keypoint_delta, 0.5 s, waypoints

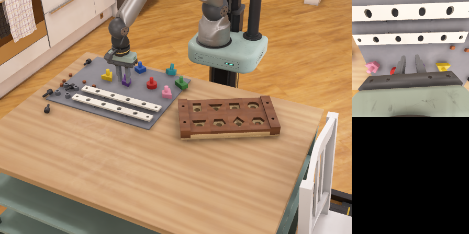R -222 1013 1602, 1 100 0, -92 1 38, 25. Camera 1098, -1 60 80, 100 1 0

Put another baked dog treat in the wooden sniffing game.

R362518560497500496502500506
